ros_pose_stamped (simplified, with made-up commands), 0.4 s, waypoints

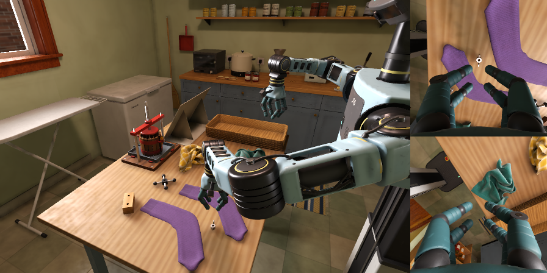R 363 -278 332, -1 -1 -100, 86 -51 0, 20, tips 18 -18 131, 19 18 131, -19 18 131, -19 -18 131. L 476 144 129, -1 0 -100, 97 26 -1, 20, tips 18 18 131, 19 -18 131, -19 -18 131, -19 18 131. Base. Camera 254 719 725, 36 -81 -47, -92 -40 0
right_pose: {position: {x: 0.3631, y: -0.2779, z: 0.3317}, orientation: {x: 0.868, y: 0.496, z: -0.005, w: 0.004}}
right_gripper: {position: 0.0196}
right_thumb: {thumb_x: 0.0181, thumb_y: -0.0179, thumb_z: 0.1311}
right_index: {index_x: 0.0186, index_y: 0.0178, index_z: 0.1308}
right_middle: {middle_x: -0.0186, middle_y: 0.0180, middle_z: 0.1313}
right_ring: {ring_x: -0.0186, ring_y: -0.0182, ring_z: 0.1311}
left_pose: {position: {x: 0.4757, y: 0.1438, z: 0.1293}, orientation: {x: -0.610, y: -0.792, z: 0.004, w: 0.004}}
left_gripper: {position: 0.0203}
left_thumb: {thumb_x: 0.0182, thumb_y: 0.0184, thumb_z: 0.1309}
left_index: {index_x: 0.0186, index_y: -0.0181, index_z: 0.1314}
left_middle: {middle_x: -0.0186, middle_y: -0.0181, middle_z: 0.1309}
left_ring: {ring_x: -0.0186, ring_y: 0.0177, ring_z: 0.1311}
base: {forward: 0.0000, left: 0.0000, turn_left: 0.000}

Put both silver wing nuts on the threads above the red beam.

right_pose: {position: {x: 0.3634, y: -0.2779, z: 0.3316}, orientation: {x: 0.868, y: 0.496, z: -0.006, w: 0.003}}
right_gripper: {position: 0.0200}
right_thumb: {thumb_x: 0.0182, thumb_y: -0.0179, thumb_z: 0.1309}
right_index: {index_x: 0.0186, index_y: 0.0183, index_z: 0.1305}
right_middle: {middle_x: -0.0186, middle_y: 0.0180, middle_z: 0.1308}
right_ring: {ring_x: -0.0186, ring_y: -0.0182, ring_z: 0.1307}
left_pose: {position: {x: 0.4764, y: 0.1428, z: 0.0199}, orientation: {x: -0.632, y: -0.775, z: -0.001, w: 0.002}}
left_gripper: {position: 0.0206}
left_thumb: {thumb_x: 0.0183, thumb_y: 0.0180, thumb_z: 0.1317}
left_index: {index_x: 0.0186, index_y: -0.0184, index_z: 0.1315}
left_middle: {middle_x: -0.0186, middle_y: -0.0181, middle_z: 0.1314}
left_ring: {ring_x: -0.0186, ring_y: 0.0180, ring_z: 0.1315}
base: {forward: 0.0001, left: 0.0001, turn_left: 0.000}
